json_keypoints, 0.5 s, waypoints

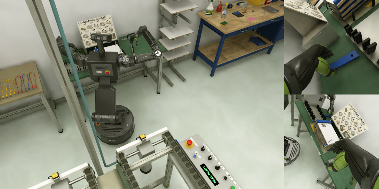R 344 -275 1164, 1 1 -100, 43 90 1, 51, tips 15 14 124, 21 80 126, 4 79 125, -13 80 121, -28 82 109. L 523 506 914, 0 0 -100, -48 88 0, 50, tips 15 -14 125, 21 -79 126, 4 -79 126, -13 -80 122, -28 -82 110. Base. Camera -1598 -478 2442, 68 5 -73, 5 -100 -1
{"right": {"points": [342.3, -275.4, 1284.1, 328.3, -306.5, 1163.7, 358.9, -242.8, 1164.5], "thumb": [15.2, 13.7, 124.4], "index": [21.3, 79.7, 125.7], "middle": [4.0, 79.0, 124.8], "ring": [-12.5, 79.7, 121.4], "little": [-27.6, 81.5, 109.0]}, "left": {"points": [522.8, 506.4, 1034.3, 506.5, 537.0, 914.2, 539.8, 475.7, 914.4], "thumb": [14.8, -14.4, 124.7], "index": [20.7, -78.9, 125.6], "middle": [3.9, -79.5, 125.5], "ring": [-12.7, -80.2, 122.1], "little": [-28.0, -82.2, 109.5]}, "base": [0.0, 0.0, 0.000]}

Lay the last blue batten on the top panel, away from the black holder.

{"right": {"points": [343.3, -275.3, 1283.8, 329.2, -306.5, 1163.4, 359.8, -242.5, 1164.2], "thumb": [15.1, 13.9, 124.3], "little": [-27.7, 81.4, 109.0]}, "left": {"points": [527.5, 509.9, 997.1, 512.1, 539.2, 877.1, 543.3, 480.8, 877.1], "thumb": [14.8, -16.4, 124.7], "index": [20.6, -76.9, 125.6], "middle": [3.9, -77.5, 125.5], "ring": [-12.7, -78.2, 121.1], "little": [-27.0, -80.2, 109.5]}, "base": [0.1, 0.3, -0.001]}
